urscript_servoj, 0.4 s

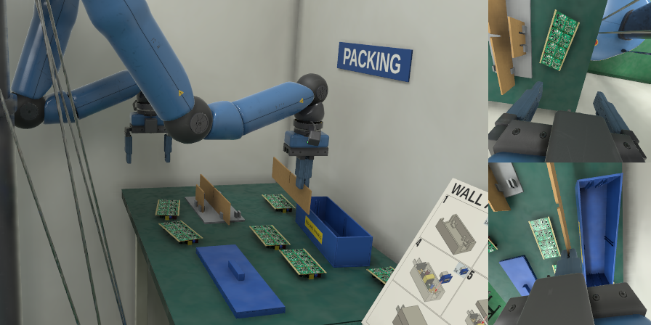R joints -16 27 79 2 -105 -70, 575 -68 144, 0 4 -100, 100 -6 0, 2. L joints 11 -27 138 0 -111 -101, 257 249 136, 0 0 -100, -100 0 0, 94. Torso joints 706. Base. Camera 16 -1283 511, 31 92 -24, 95 -31 5
servoj([-0.2724, 0.4745, 1.3765, 0.0422, -1.8385, -1.2296]) # right
rq_move(249) # right
servoj([0.1843, -0.4643, 2.4046, 0.0011, -1.9397, -1.7543]) # left
rq_move(0) # left
set_torso([0.706])
set_base([0.000, 0.000, 0.0000])

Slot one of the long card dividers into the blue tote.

servoj([-0.0695, 0.5993, 1.1646, 0.0583, -1.7494, -1.3846]) # right
rq_move(255) # right
servoj([0.1856, -0.4649, 2.4048, 0.0010, -1.9395, -1.7557]) # left
set_base([0.000, 0.000, -0.0002])
